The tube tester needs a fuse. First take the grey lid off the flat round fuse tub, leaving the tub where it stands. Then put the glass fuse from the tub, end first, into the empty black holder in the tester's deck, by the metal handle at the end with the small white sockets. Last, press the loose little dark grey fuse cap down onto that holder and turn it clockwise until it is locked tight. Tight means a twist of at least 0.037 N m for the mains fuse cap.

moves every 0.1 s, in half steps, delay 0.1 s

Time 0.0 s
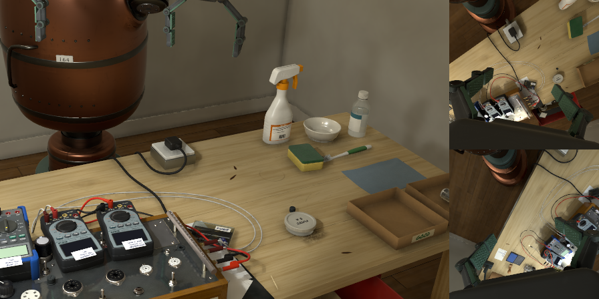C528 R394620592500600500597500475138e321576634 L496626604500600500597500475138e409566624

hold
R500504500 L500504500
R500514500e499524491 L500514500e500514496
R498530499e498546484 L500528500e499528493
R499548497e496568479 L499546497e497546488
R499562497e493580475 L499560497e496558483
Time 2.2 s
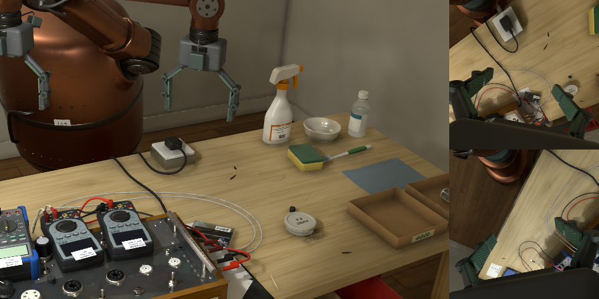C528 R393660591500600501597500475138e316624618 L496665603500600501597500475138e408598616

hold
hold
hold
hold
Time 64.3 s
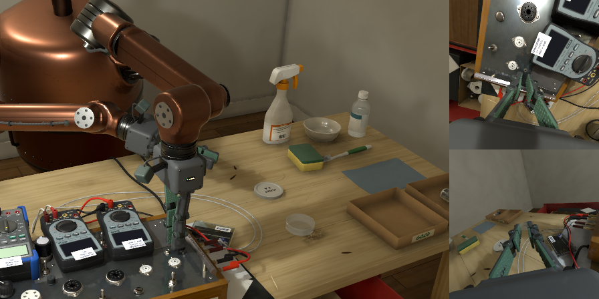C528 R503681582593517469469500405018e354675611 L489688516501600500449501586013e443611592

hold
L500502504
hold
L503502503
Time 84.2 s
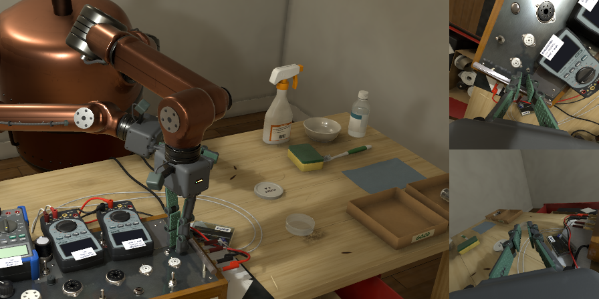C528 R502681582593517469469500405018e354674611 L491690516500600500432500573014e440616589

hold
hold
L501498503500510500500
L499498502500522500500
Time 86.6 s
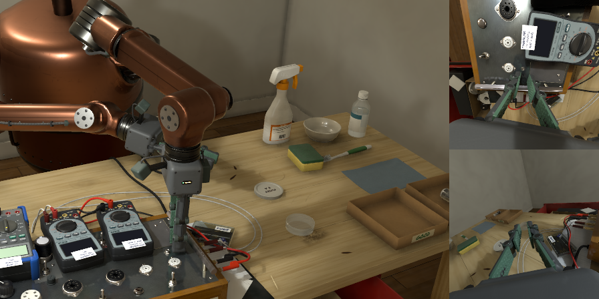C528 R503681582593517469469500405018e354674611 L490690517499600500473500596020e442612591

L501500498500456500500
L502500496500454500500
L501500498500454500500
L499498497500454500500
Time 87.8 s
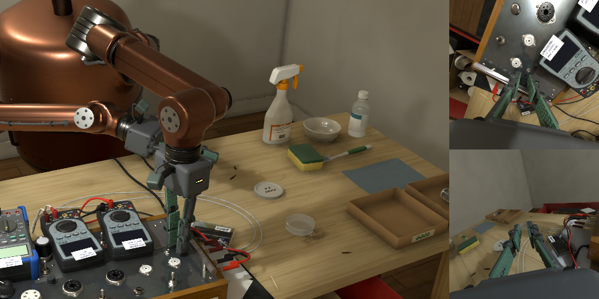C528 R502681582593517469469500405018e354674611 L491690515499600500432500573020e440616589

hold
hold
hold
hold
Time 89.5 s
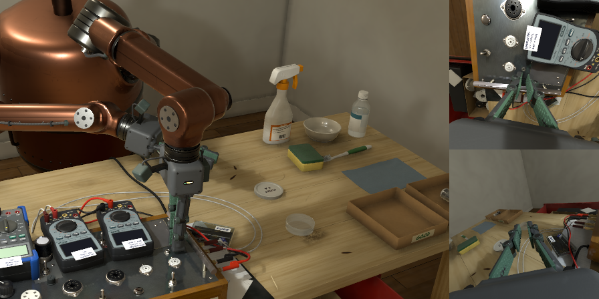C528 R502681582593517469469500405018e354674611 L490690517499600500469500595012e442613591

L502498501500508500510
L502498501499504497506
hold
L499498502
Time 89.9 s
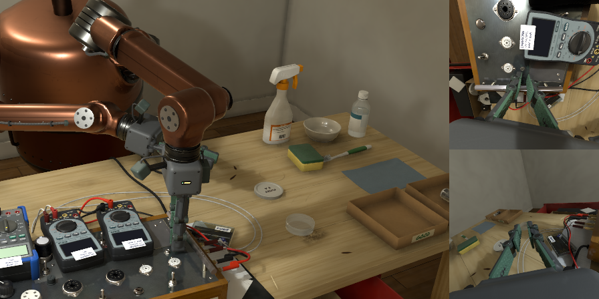C528 R503681582593517469469500405018e354674611 L490690517499600500477500597017e442612591

L498498504500498500500
L499498502500488500500
L500498500500478500500
L500498500500466500500
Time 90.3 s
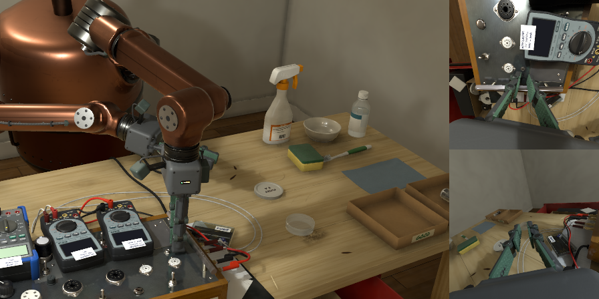C528 R503681582593517469469500405018e354674611 L490690517500600500476500597018e442612591

L501498498500460500500
L501500498500454500500
L502500496500454500500
L501500498500452500500
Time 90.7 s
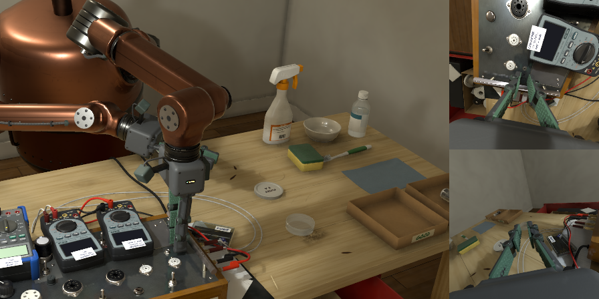C528 R503681582593517469469500405018e354674611 L491690516500600500458500591019e441614591

L502498496500454500500
L501498498500462500500
L501498498500472500500
L500500500500482500500
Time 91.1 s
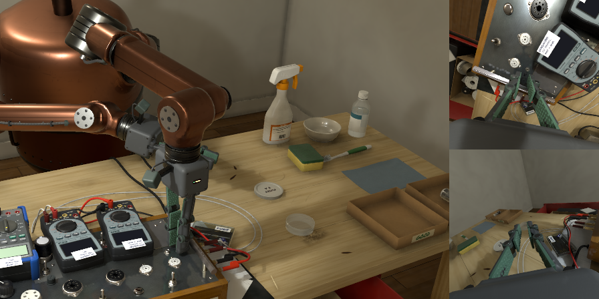C528 R502681582593517469469500405018e354674611 L491690516500600500437500578019e440616590

hold
hold
hold
L501498503
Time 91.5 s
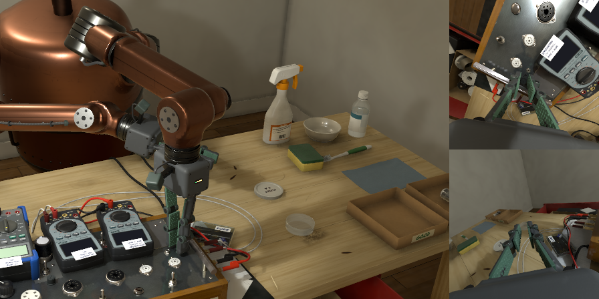C528 R502681582593517469469500405018e354674611 L491690516500600500431500573019e440617589

L501498503500500500481
hold
hold
hold
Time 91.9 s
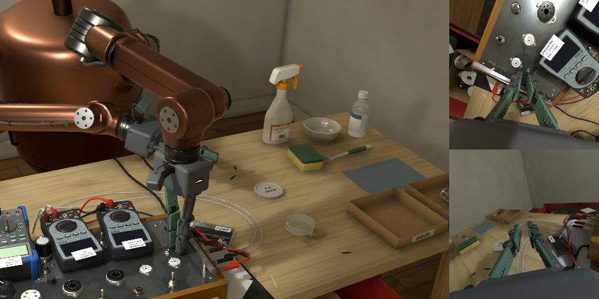C528 R502681582593517469469500405018e354674611 L491690516500600500431500573014e440617589

hold
hold
L502498501500504500500
L501498503500512500500
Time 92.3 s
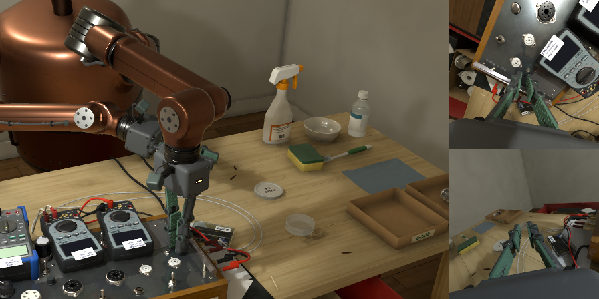C528 R503681582593517469469500405018e354674611 L491690516500600500431500573013e440617589

L501498503500520500500
L501498503500528500500e508486508
L501498503500532500500
L500498504500534500500
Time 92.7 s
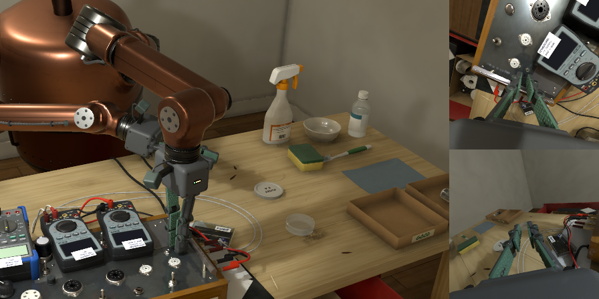C528 R502681582594517469469500405018e354674611 L490690516499600500439500579013e440616590

L500498504500534500500
L500498504500534500500
L501498503501534498500
L501498503501534498500
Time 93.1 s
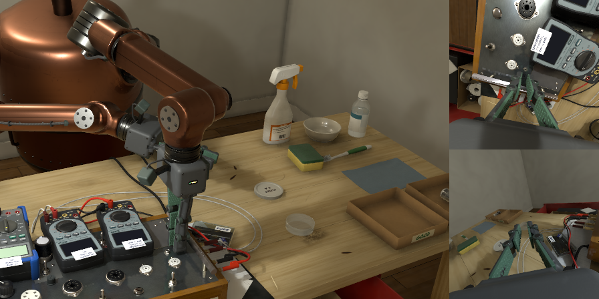C528 R502681582593517469469500405018e354674611 L490690516499600500453500588014e441614590

L499498502499532497500
L499498502498526499500
L499498502498520499500
L500498500500512500500
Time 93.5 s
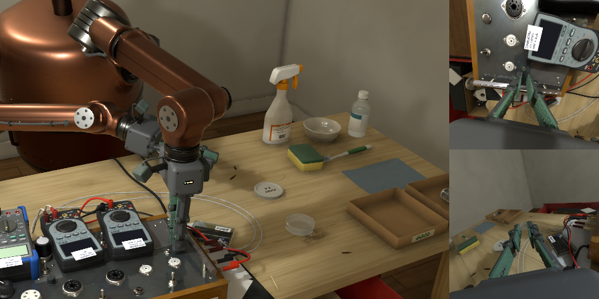C528 R503681582594517469469500405018e354674611 L490690517500600500467500594014e442613591

hold
hold
hold
L500498500500500500510
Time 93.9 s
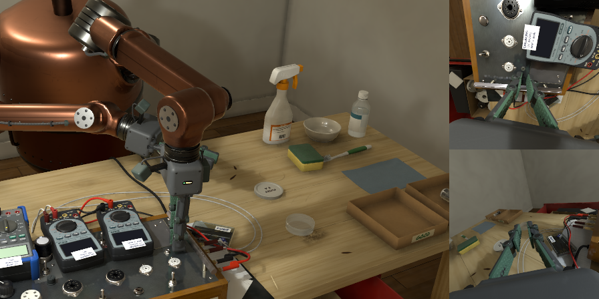C528 R503681582593517469469500405018e354674611 L490690517500600500470500596013e442613591

L500498500500500500506
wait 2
L499498502
L499490502
L499480502
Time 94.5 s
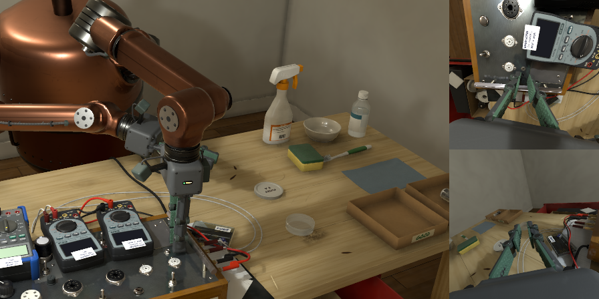C528 R502681582593517469469500405018e354674611 L490690517500600500470500596020e442613591

L499462502
L498444504498500499540
L496422514
L493406527
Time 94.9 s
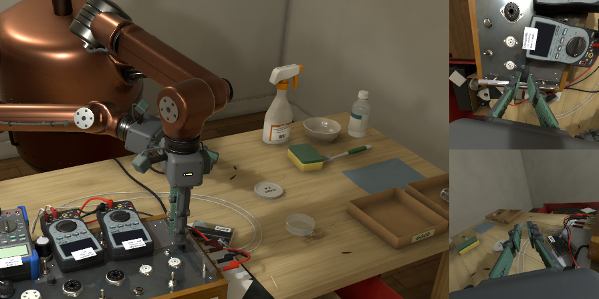C528 R503682582593517469469500405018e354674611 L490685517500600500470500596021e442611592

L487396547
L484394563
L484410563
L486430553502500501500
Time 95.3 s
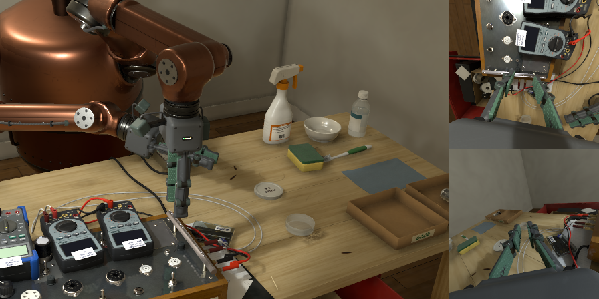C528 R503681582594517469469500405018e354674611 L489670523500600499471501596052e440603597

L490458533
hold
hold
hold
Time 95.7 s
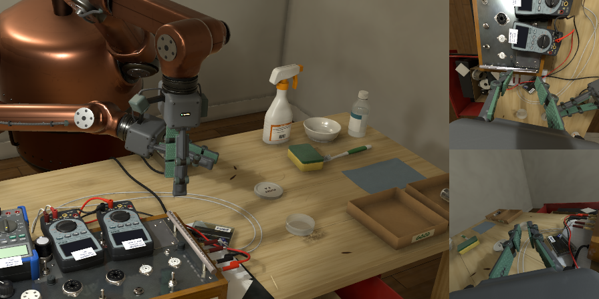C528 R503682582593517469469500405018e354674611 L488663529500600499470500596060e437597603

hold
hold
hold
hold
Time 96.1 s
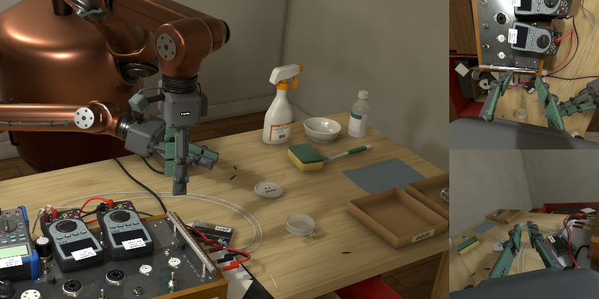C528 R503681582593517469469500405018e354674611 L487663529500600500470500596060e437597603

hold
hold
hold
hold
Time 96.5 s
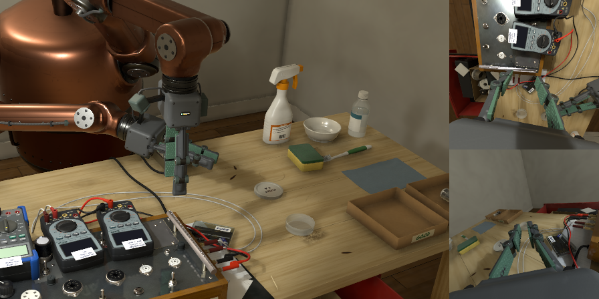C528 R503681582593517469469500405018e354674611 L487663529500600500470500596060e437597603

done
